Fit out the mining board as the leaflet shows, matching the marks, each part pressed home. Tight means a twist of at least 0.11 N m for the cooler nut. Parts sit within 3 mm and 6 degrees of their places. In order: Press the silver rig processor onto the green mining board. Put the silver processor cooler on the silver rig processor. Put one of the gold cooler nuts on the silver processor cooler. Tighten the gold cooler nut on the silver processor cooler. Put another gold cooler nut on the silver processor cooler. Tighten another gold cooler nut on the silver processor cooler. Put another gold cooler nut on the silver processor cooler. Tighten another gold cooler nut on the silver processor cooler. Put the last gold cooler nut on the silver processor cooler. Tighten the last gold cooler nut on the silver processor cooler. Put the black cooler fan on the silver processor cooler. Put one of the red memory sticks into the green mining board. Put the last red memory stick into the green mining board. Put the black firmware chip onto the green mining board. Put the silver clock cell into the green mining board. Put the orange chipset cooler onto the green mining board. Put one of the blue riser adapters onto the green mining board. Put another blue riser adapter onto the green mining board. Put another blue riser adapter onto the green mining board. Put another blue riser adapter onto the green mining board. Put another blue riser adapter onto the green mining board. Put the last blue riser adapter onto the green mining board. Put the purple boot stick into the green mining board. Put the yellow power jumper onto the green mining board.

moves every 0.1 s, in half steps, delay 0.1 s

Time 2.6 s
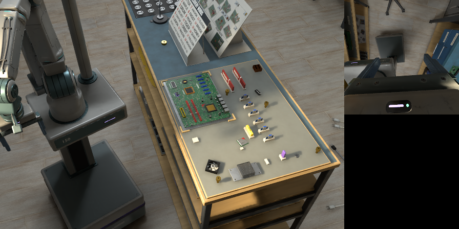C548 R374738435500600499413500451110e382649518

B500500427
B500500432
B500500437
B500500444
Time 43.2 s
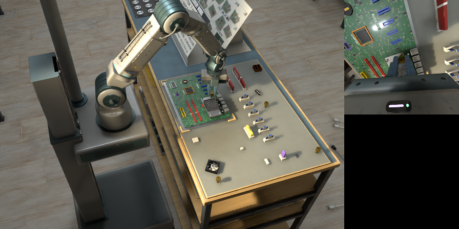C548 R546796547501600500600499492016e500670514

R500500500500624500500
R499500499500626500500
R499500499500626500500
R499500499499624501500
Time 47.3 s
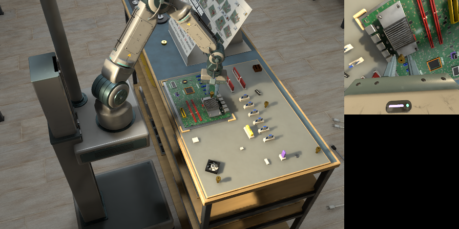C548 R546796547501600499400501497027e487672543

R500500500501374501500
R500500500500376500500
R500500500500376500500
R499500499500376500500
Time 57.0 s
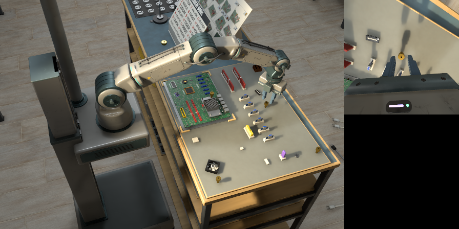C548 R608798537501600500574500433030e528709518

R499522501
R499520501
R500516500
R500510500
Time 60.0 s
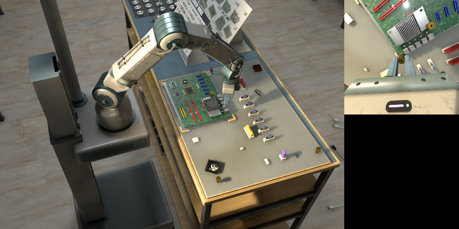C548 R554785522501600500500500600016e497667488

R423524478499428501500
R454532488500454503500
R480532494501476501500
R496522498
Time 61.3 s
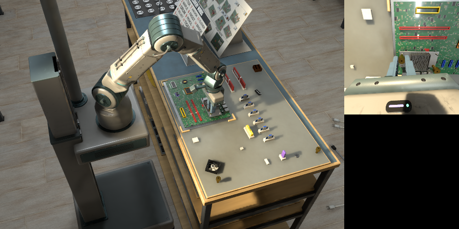C548 R543793518502600499463502593016e496667485

R500510500
R500512500
R500512500
hold
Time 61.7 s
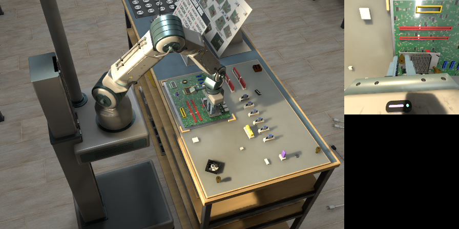C548 R543796518502600499463502593016e498669486

hold
hold
R503500500501540501490
R503500500501580501500
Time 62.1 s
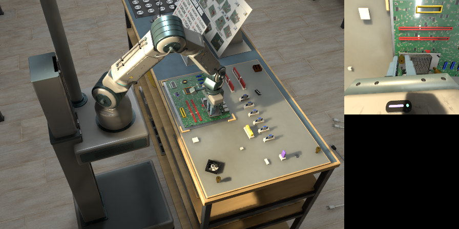C548 R543796518502600499465502594016e498669486

R503500500501608501500
R504500499501620499500
R504500499500626500500
R504500499499626499500
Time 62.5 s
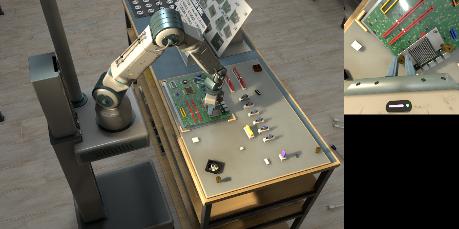C548 R543796519500600500540500592016e497667492

R503500497499626499500
R503500497499626499500
R503500497499628499500
R502500496500628500500
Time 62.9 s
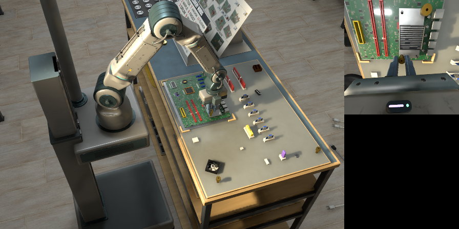C548 R543796519501600500596499528016e495665500

R502500496500626500500
R502500496499626501500
R500500497499626501500
R499500496499628501500
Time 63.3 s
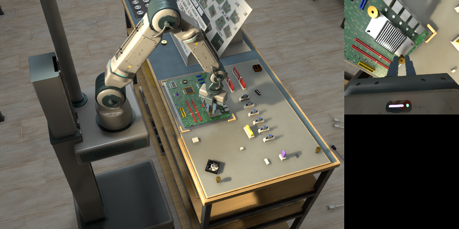C548 R543796519501600500575500434016e493665510

R499500496499626501500
R497500497499626501500
R497500497499626501500
R499500499499626501500
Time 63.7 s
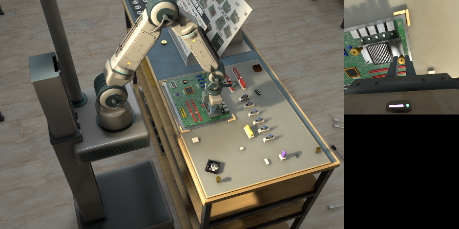C548 R544796519501600500507500400016e492665516

R499500499499626501500
R499500499500626500500
R497500500500626500500
R499500501500624500500
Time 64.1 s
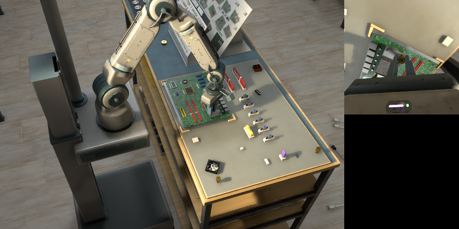C548 R543796518501600500426501433016e491666524

R499500501500624500500
R500500500500624500500e493518555
R500500503500624500500
R501500501499624501500
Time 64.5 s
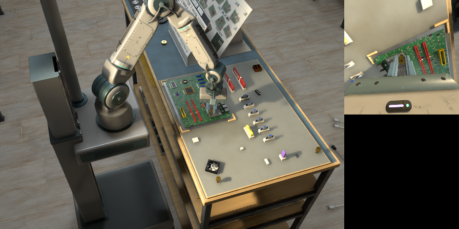C548 R543796518501600500403501525016e489670537

R501500501500626500500
R503500500500626500500
R503500500499626499500
R503500500499624499500
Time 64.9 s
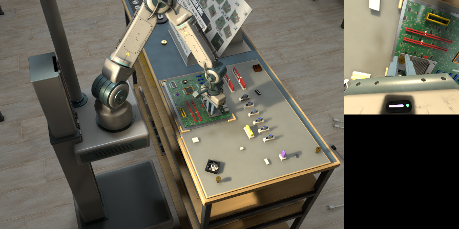C548 R543796519500600500459500591016e488675547

R503500500499624499500
R503500500499620499500
R504500499499592499500
R503500497499558499500
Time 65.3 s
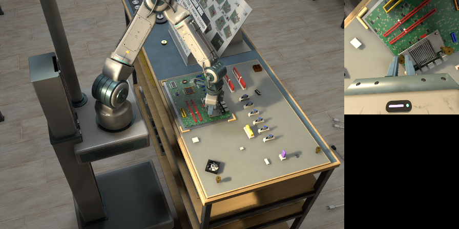C548 R543796519500600500531500595016e486679554

R503500497500528500500
hold
hold
R500500500500500500500
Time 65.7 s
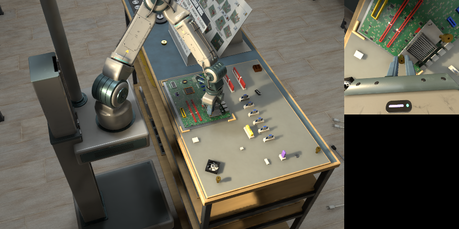C548 R543796519500600500548500587016e486682557

hold
hold
hold
R501500499500498500511
hold
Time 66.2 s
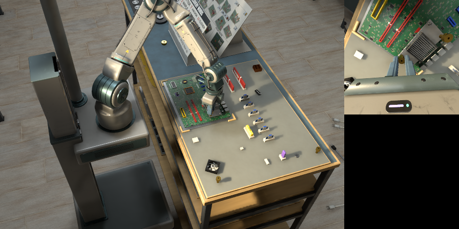C548 R543796519501600500549500587016e486682557

R500500500500496500500
R499500499500468500500
R500500497500430500500
R502500496500400500500
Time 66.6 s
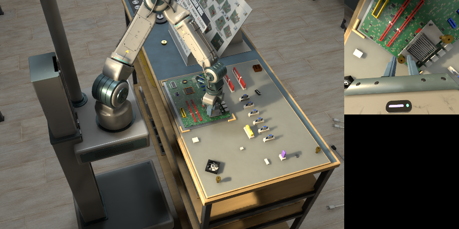C548 R543796519501600500535500594027e487680554

R501500499500384500500
R500498500500376500500
R500498500500374500500
R500500500500376500500
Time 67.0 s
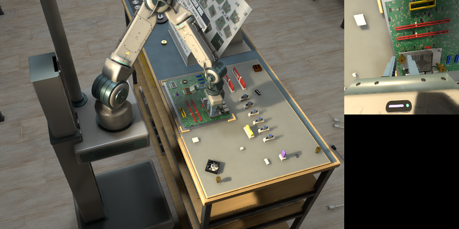C548 R543796519500600500465500594027e488675547

R500500500500376500500
R500500500500376500500
R500500500500374500500
R500500500500374500500
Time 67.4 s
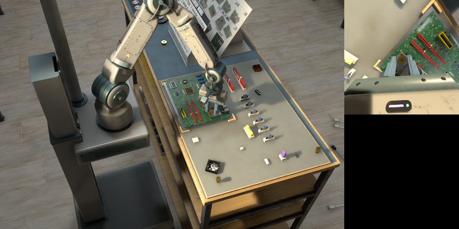C548 R543796519501600499405501532027e489670537

R500498500501376501500
R500498500501376501500
R501500499500376500500
R500500500500376500500
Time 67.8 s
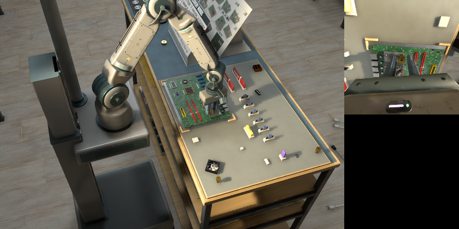C548 R543796519501600500422500437027e491666525

R500500500500376500500
R500500500500374500500
R500500500500374500500
R500500500500376500500
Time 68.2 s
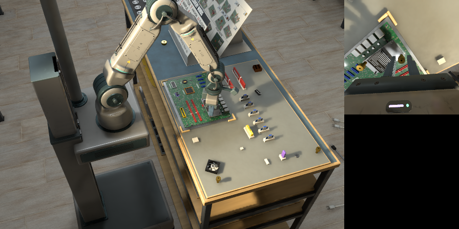C548 R543796518501600500488500401027e492665518

R500500500500376500500
R500500500500376500500e506500468
R500500500500376500500
R500500500500376500500
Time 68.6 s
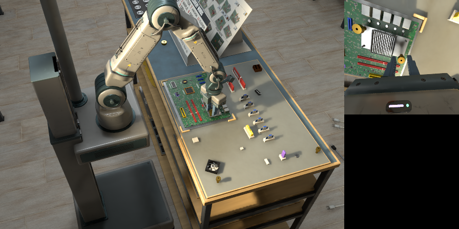C548 R543796518501600500570499428027e493665510

R499500499500374500500
R500500500500374500500
R500500500499376501500
R500500500500376500500
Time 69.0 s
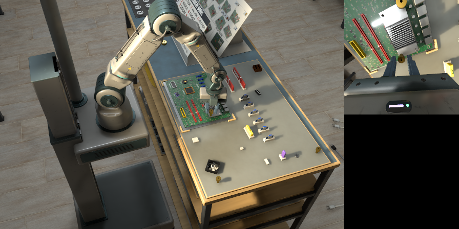C548 R543796518501600500600499509027e495665502

R500500500500376500500
R499500499500376500500
R500500500500376500500
R500500500500376500500
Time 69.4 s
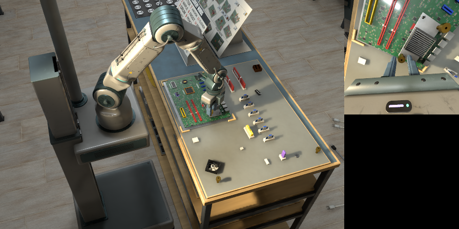C548 R543796518501600500556500583027e496667494

R500500500500376500500
R500500500500396500500
R500500500501424501500
R500500500500456500500
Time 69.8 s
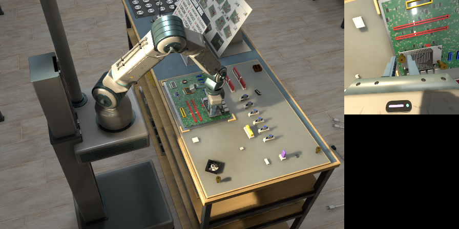C548 R543796518501600499476501597027e498669485

hold
hold
hold
R500500500501500501473
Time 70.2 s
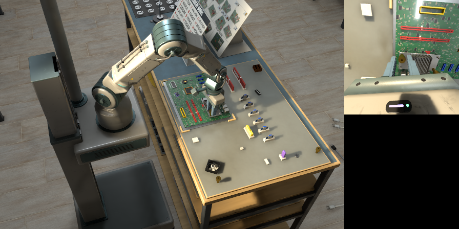C548 R543796518501600499457501590027e499670483

hold
hold
hold
R501500499500504500500
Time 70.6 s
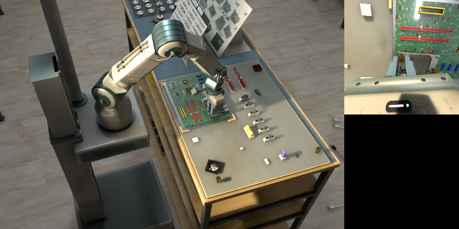C548 R543796519500600500457500590016e499670482

R500500500500532500500
R500500500500570500500
R500500500500602500500e492484545
R500500500500616500500
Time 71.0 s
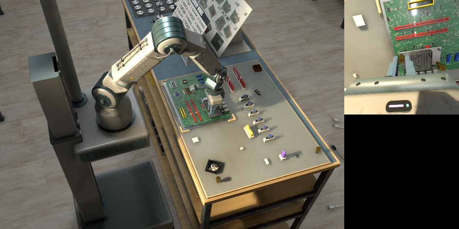C548 R543796518501600500488500599016e498669485

R500500500499622501500
R500500500499624501500
R500500500499626501500
R500500500500626500500
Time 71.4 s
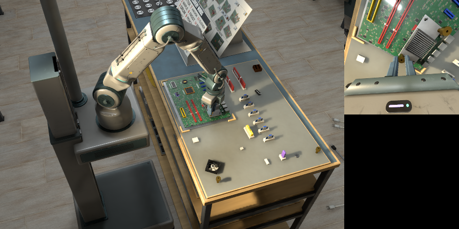C548 R543796518500600500568500573016e497666494

R500500500500624500500
R500500500500624500500
R500500500499624501500
R500500500499626501500
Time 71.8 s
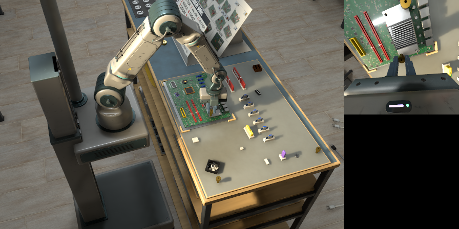C548 R543796518501600501600500493016e495665502

R500500500499626501500
R500500500500624500500
R500500500500624500500
R501500499499624501500
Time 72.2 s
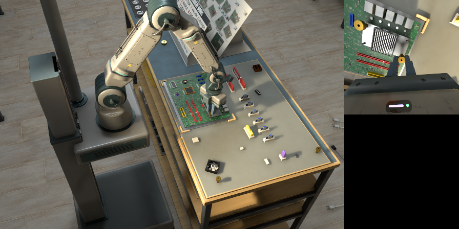C548 R543796519501600500548500412016e493665512

R501500499499626501500
R501500499500626500500
R501500499499624499500
R501500499499624499500
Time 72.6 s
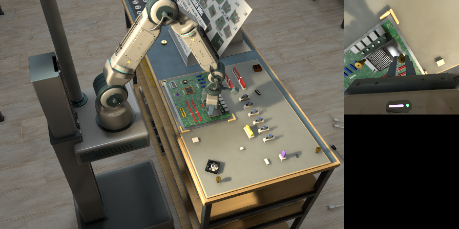C548 R543796519500600500472501404016e492665519

R501500499499624501500
R501500499499626501500e492514553
R501500499497626500500
R500500497497624500500
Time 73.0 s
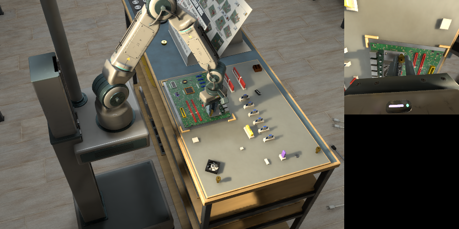C548 R543796519500600501408500461016e491667528

R500500497499624499500
R500500497500624500500
R500500497499626501500
R500500497499626501500
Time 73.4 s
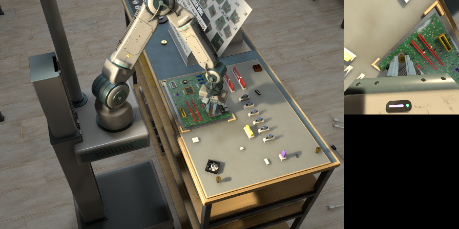C548 R543796519500600501411500546016e489670537

R500500497497624500500
R499500499497624500500
R499500499499626501500
R499500499499624501500
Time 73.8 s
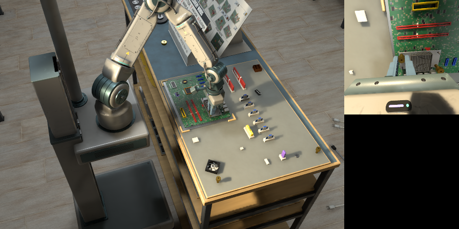C548 R543796519500600500480500598016e488675548

R499500499499602501500
R499500499499574501500
R499500499499540501500
R499500499499516501500
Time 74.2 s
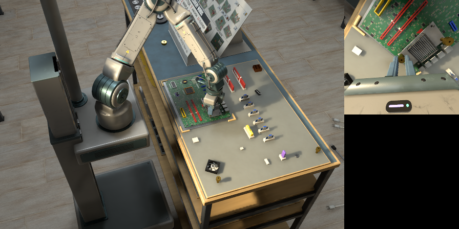C548 R543796519500600500544499590016e487681556

hold
hold
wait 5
R497500500500500500511
hold
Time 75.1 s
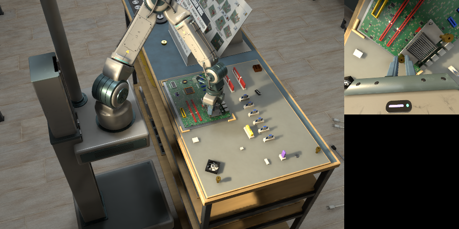C548 R543796519500600500547500588016e487681556

R499500499
hold
R501500499499486499500
R500500500500450500500
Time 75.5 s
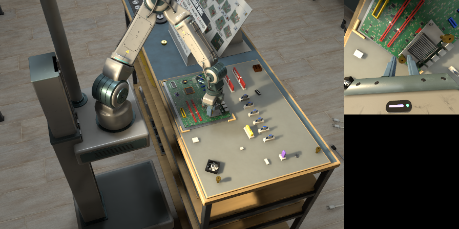C548 R543796519500600500546500589027e486681556

R500500500500414500500
R500500500500390500500e504474463
R500500500500380500500
R499500501500374500500
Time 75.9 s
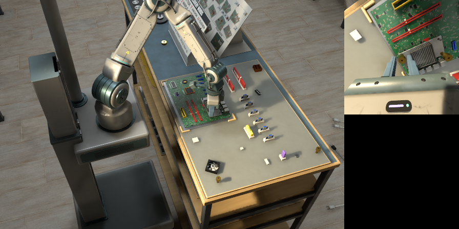C548 R543796518500600500496500600027e487677551

R501498501500374500500
R500498500500374500500
R500500500501376501500
R500500500501376501500
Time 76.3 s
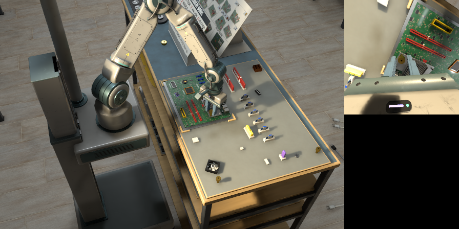C548 R543796519501600499420501560027e488672541

R501498499503376500500
R500498500501374499500
R499500499500374500500
R500500500500376500500
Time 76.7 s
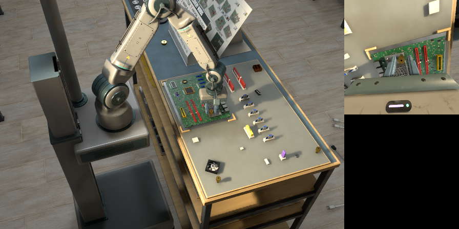C548 R543796518501600500403501476027e490668531

R500500500500376500500
R500500500500376500500
R500500500501376501500
R500500500501376501500
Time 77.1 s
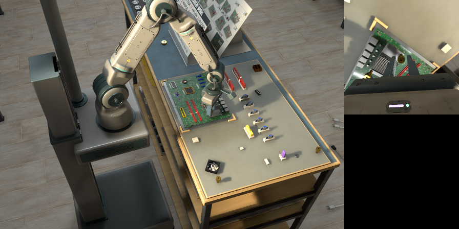C548 R543796518501600500468500405027e492665520

R500500500500374500500
R500500500500374500500
R500500500500376500500
R500500500500376500500
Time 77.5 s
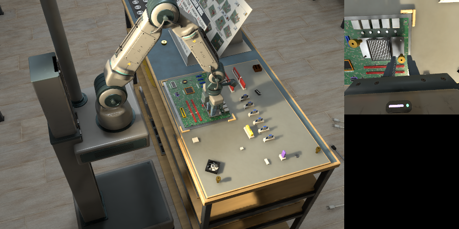C548 R543796519500600500544499410027e493665513

R500500500500376500500
R500500500501376501500
R500500500501376501500e506502465
R500500500501376499500
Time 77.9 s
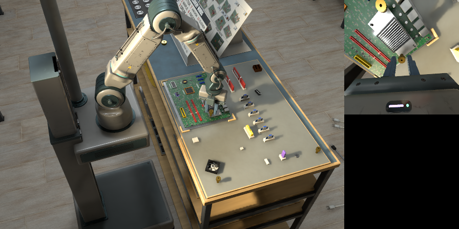C548 R543796519500600500597500477027e495665505

R499500501501374499500
R500500500500374500500
R501500499500390500500
R500500500500428500500
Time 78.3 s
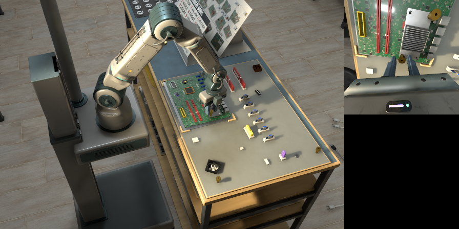C548 R543796518500600500579500562027e496666497

R499498499500466500500
R500500500500488500500
R500500500
hold
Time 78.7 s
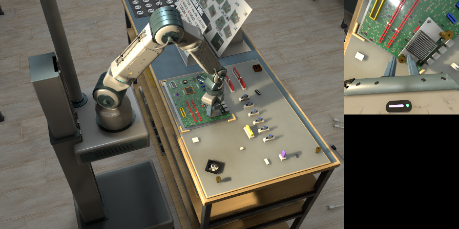C548 R543796518500600500553500585027e496667494

hold
R500500500500502500473
hold
hold
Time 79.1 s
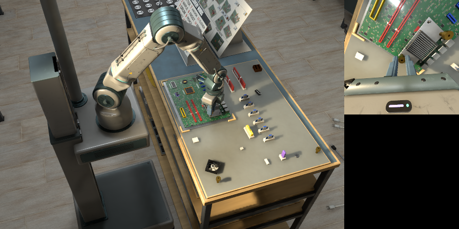C548 R543796519501600500553500585016e496667494

hold
R499500499500514500500
R500500500500550500500
R500500500500586500500
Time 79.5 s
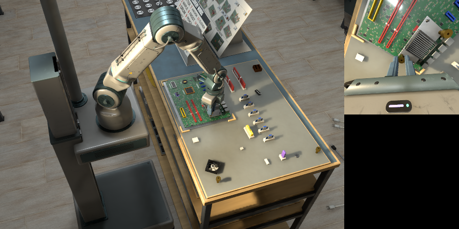C548 R543796519501600500559500580016e496667494

R500500500500610500500
R500500500500620500500
R500500500500624500500
R500500500500626500500
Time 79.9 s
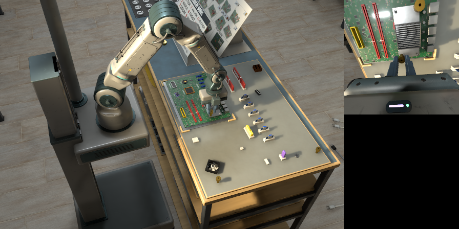C548 R543796519501600500599499515016e495665501

R499500499500626500500
R499500499499624501500
R499500499499624501500
R499500499500624500500
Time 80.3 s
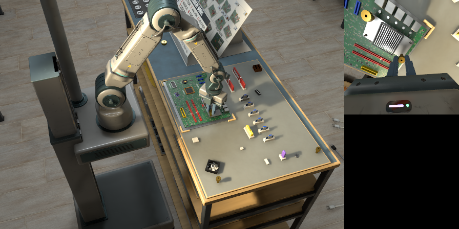C548 R543796519501600500574499433016e494665509

R499500499500626500500
R499500499500626500500
R499500499501624501500
R499500499501624501500
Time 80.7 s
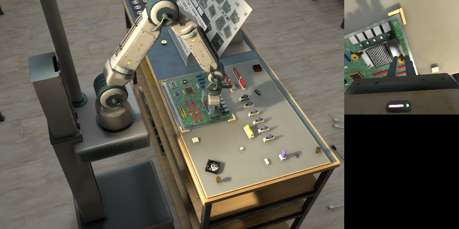C548 R543796519501600500483500401016e492665519

R499500499499624501500e495508551
R499500499499624501500
R499500499499626501500
R499500499500626500500
